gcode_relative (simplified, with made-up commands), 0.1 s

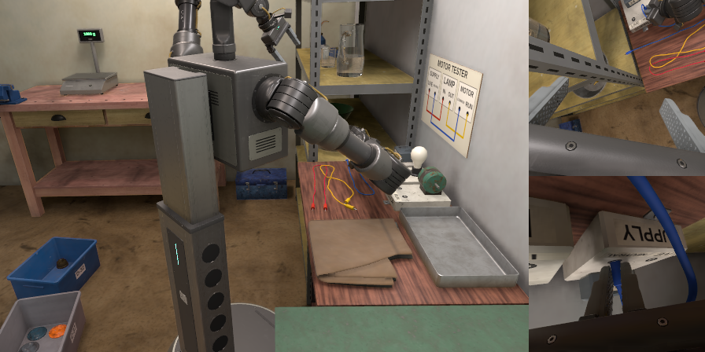R 686 -118 58, 81 -2 -58, 2 100 0, 11. L 440 149 470, 59 -18 -79, -80 -27 -53, 110. Base. Camera -604 -981 672, 57 71 -41, 77 -63 -3

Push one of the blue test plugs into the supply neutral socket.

T1 G91 G1 X0.4 Y-0.3 Z0.0 A0.0 B0.0 C0.0 S0.3
